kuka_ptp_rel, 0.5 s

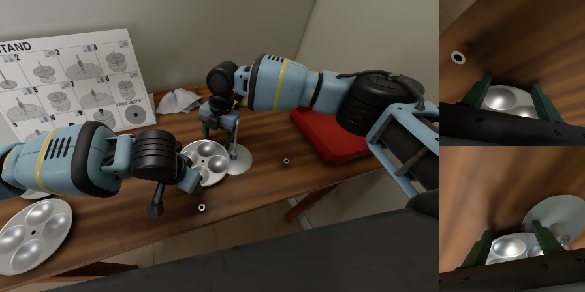R joints 111 21 -91 78 95 -83 -84, 545 -74 22, -15 13 -98, -64 -77 0, 69. L joints 106 26 -92 120 65 -83 56, 413 36 18, 17 -12 -98, 63 78 1, 69. Torso joints 376. Base. Camera 198 -14 469, 58 -12 -80, -20 -98 0

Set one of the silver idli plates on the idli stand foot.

R: PTP_REL {A1 -0.05, A2 0.19, A3 -0.01, A4 1.26, A5 -0.41, A6 0.30, A7 0.93}
R: GRIP(69.0)
L: PTP_REL {A1 0.07, A2 -0.55, A3 0.24, A4 -1.10, A5 0.63, A6 0.17, A7 -0.95}
L: GRIP(69.2)
